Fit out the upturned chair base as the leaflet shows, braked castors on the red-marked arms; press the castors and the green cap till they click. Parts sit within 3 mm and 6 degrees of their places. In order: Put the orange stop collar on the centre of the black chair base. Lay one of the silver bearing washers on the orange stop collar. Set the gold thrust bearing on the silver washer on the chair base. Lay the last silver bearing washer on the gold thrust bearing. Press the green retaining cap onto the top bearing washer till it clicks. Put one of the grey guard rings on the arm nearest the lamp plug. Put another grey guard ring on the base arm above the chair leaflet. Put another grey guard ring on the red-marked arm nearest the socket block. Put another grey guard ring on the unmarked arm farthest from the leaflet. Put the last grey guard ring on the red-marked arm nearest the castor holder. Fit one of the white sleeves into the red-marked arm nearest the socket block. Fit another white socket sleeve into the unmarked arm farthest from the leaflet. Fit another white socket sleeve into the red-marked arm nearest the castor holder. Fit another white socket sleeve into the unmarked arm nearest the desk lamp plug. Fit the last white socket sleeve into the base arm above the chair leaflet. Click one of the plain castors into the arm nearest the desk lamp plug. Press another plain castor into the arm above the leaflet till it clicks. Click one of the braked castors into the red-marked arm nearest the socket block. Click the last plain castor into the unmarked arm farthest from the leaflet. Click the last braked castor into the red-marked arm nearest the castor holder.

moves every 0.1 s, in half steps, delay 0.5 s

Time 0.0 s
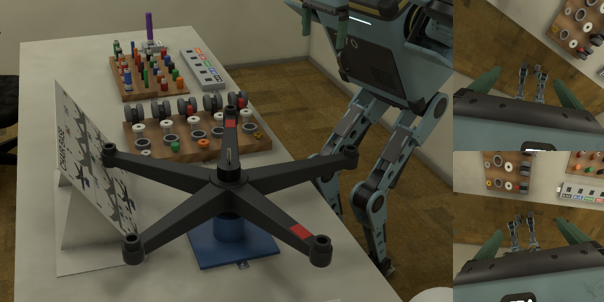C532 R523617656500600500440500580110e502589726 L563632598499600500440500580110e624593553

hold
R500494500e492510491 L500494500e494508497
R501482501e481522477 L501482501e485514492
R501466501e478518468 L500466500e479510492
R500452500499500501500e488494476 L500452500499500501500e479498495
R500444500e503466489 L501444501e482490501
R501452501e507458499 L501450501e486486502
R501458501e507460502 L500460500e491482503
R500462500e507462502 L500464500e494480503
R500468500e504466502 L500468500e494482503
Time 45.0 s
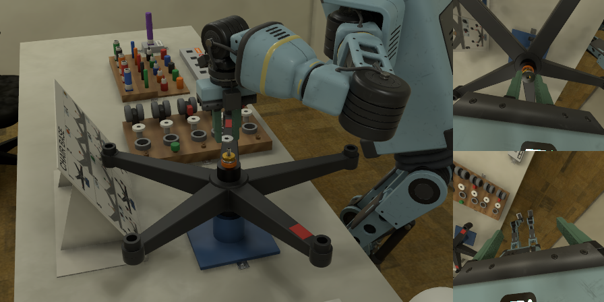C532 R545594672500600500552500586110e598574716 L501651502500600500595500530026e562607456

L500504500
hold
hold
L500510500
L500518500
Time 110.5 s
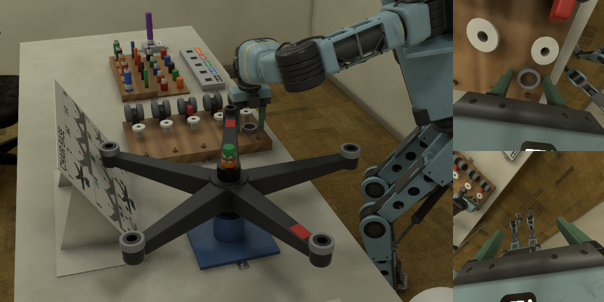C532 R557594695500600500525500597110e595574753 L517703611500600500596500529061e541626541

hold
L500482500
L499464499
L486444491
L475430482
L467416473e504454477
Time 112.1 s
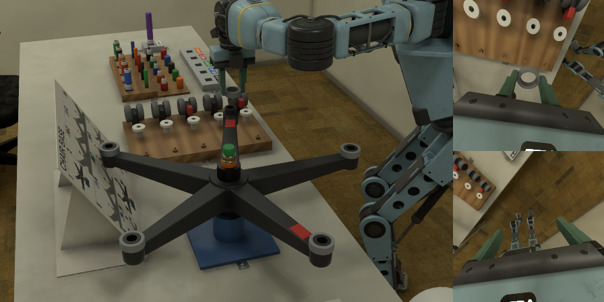C532 R557594695500600500525500597110e595574753 L503664593500600500596500529043e546608529

L499500490508498503500
L499500501504498502500
L500500503504500502500
L500500500
hold
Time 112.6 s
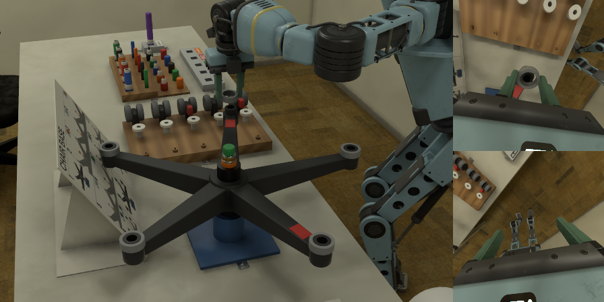C532 R558594695500600500525500597110e596574753 L502660574497599511596500529043e558608514

hold
hold
hold
hold
hold
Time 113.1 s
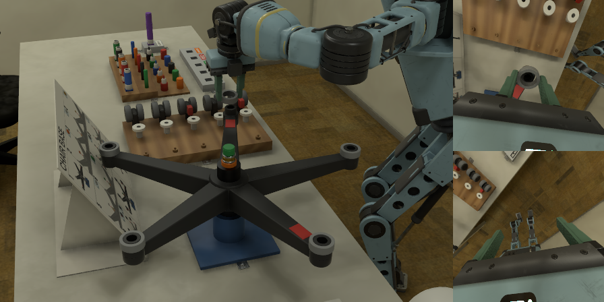C532 R557594695500600500525500597110e596574753 L502660574496599514596500529043e559608513

L505506490
L508512482499500499500
L506514483
L503510492
L501510499
L500508500
L500506503
L498504504
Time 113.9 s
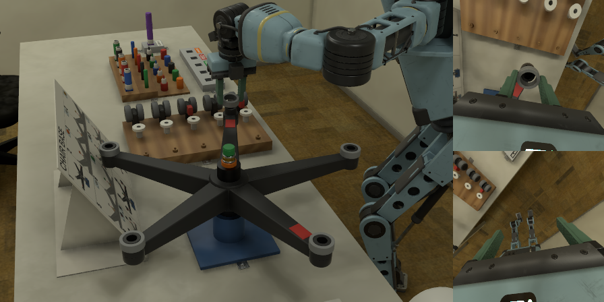C532 R558594695500600500525500597110e596574753 L503662572496599513596500529043e561609512

L500506503
L500508500
L500506500
hold
hold
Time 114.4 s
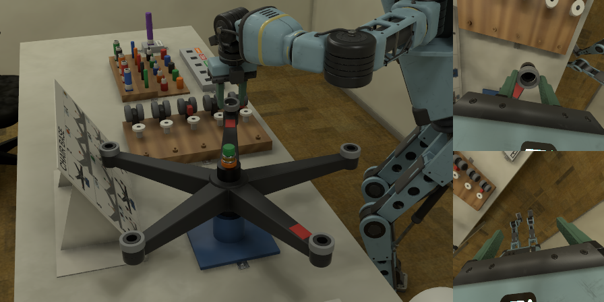C532 R557594695500600500525500597110e596574753 L503664572496599513596500529043e561609512

L500506500489500497500
L500510500479500495500e472492526
L500514500479500495500
L500512500487500495500
hold
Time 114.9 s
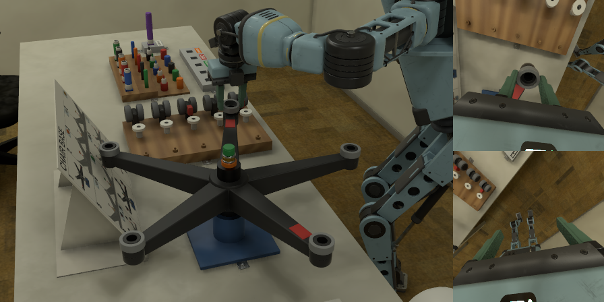C532 R557594695500600500525500597110e596574753 L503665572496599513596500529043e561610512

L500502497
hold
hold
L500500500500500500511
hold
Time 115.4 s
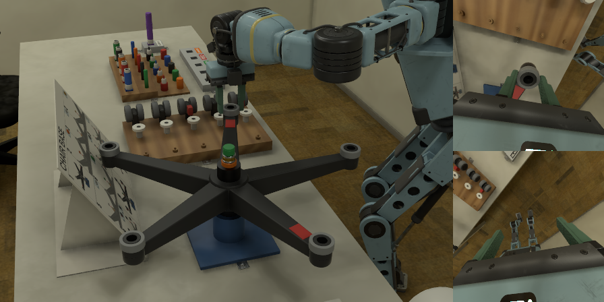C532 R557594695500600500525500597110e596574753 L503668572501600499596500529043e556609517

hold
hold
hold
hold
L500486500
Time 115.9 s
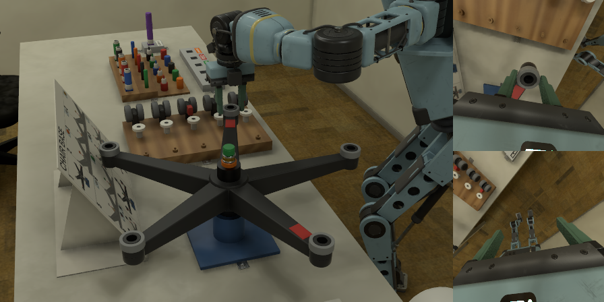C532 R557594695500600500525500597110e596574753 L503668572500600500596500529054e556609516

L497472506
L482474531
L466488557
L454512573
L449534580
L451548579501500501500e449516580
L451552576e456518579
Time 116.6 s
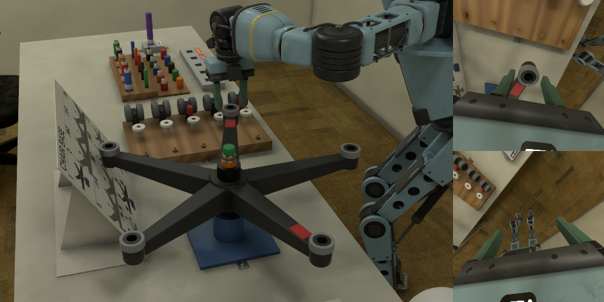C532 R558594695499600500525500597110e596574753 L501664574500600500596500529054e554608518

L454556573e462524582
L455560572
L457556568
L463552560
L472536543
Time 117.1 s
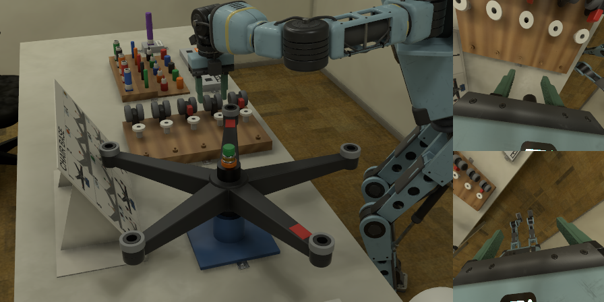C532 R557594695500600500525500597110e595574753 L488672595500600500596500529054e540612539

L484522526
L490512512
L496506504
L499502501
hold
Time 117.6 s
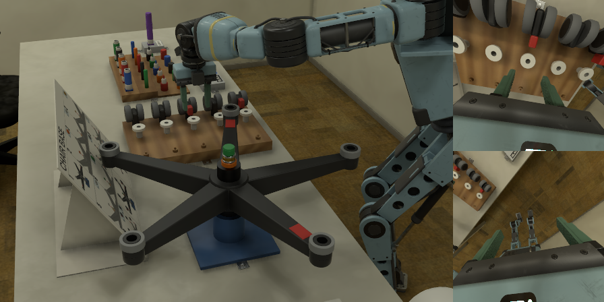C532 R557594695500600500525500597110e595574753 L478686612501600500596499529054e534619561

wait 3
L500514500
L501530501
L501538501
L500536500
L499524499
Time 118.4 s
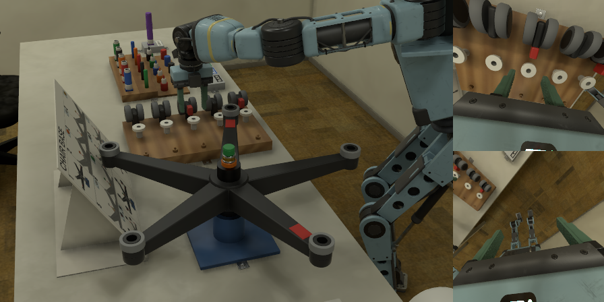C532 R557594695500600500525500597110e595574753 L476688614500600500596500529054e534620564

L500512500
hold
hold
L500500500500500500476
hold
